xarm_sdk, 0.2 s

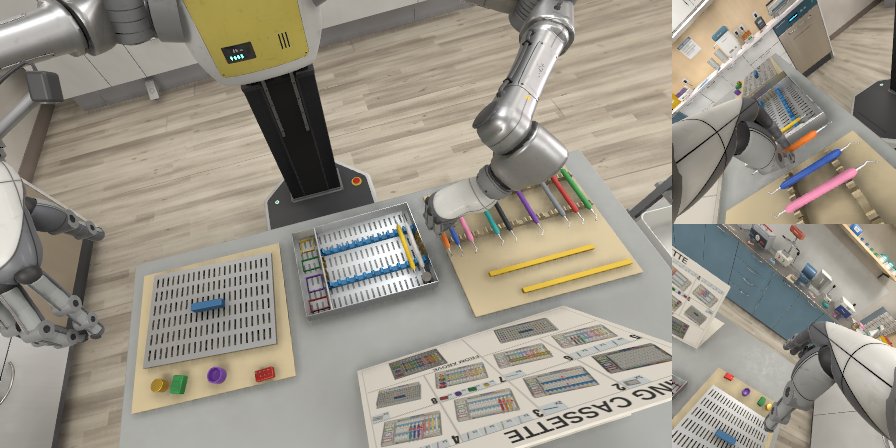R 680 -207 395, 0 0 -100, 100 0 0, 104, tips 9 -10 133, 25 112 135, 7 113 135, -11 113 131. L 564 283 61, -1 -5 -100, 2 100 -5, 0, tips 17 -40 134, 17 -62 135, 7 -48 72, -11 -45 64. Base. Camera 882 85 721, -50 -2 -87, 21 97 -15
right.set_servo_cartesian([680.2, -206.5, 394.9, -179.9, 0.1, 90.0])
right.set_gripper_position(850)
right.move_thumb(8.8, -10.0, 133.1)
right.move_index(24.9, 112.2, 134.9)
right.move_middle(6.5, 112.7, 135.3)
right.move_ring(-11.4, 113.1, 131.3)
left.set_servo_cartesian([563.7, 283.2, 60.9, -177.1, -0.6, 179.0])
left.set_gripper_position(0)
left.move_thumb(16.8, -40.1, 134.2)
left.move_index(17.2, -62.3, 135.2)
left.move_middle(7.0, -47.6, 72.1)
left.move_ring(-10.6, -44.6, 64.2)
base.move(0.0, 0.0, 0.0)

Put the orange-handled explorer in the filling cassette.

right.set_servo_cartesian([680.4, -206.9, 394.8, -179.9, 0.1, 90.0])
left.set_servo_cartesian([569.7, 228.3, 59.8, -184.9, 0.1, 180.3])
left.move_thumb(17.7, -46.3, 132.5)
left.move_index(18.1, -56.4, 133.5)
left.move_middle(6.9, -47.4, 72.8)
left.move_ring(-10.6, -44.6, 64.1)
